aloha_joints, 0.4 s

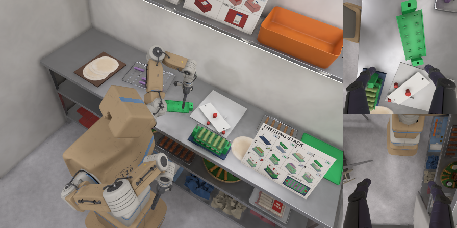R joints 136 -1 -103 106 -62 39 113, 283 -34 242, 0 0 -100, 0 100 0, 126, tips 0 -74 146, 0 74 147. L joints 52 139 -69 119 -69 21 8, 47 610 168, 2 2 -100, -32 95 1, 112, tips 0 65 146, 0 -64 147. Torso joints 532. Base. Camera 470 -452 1414, -27 57 -78, 84 53 9
[0.905, 2.432, -1.200, 2.069, -1.196, 0.368, 0.140, 0.89, 0.000, 0.065, 0.146, 0.000, -0.064, 0.147, 2.376, -0.025, -1.801, 1.854, -1.074, 0.686, 1.964, 1.00, 0.000, -0.074, 0.146, 0.000, 0.074, 0.147, 0.532, 0.000, 0.000, 0.000]

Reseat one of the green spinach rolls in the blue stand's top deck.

[0.624, 2.225, -0.779, 2.141, -1.217, 0.397, 0.393, 0.89, 0.000, 0.066, 0.146, 0.000, -0.064, 0.147, 2.376, -0.024, -1.799, 1.857, -1.074, 0.686, 1.966, 1.00, 0.000, -0.074, 0.146, 0.000, 0.074, 0.147, 0.532, 0.000, 0.000, 0.000]
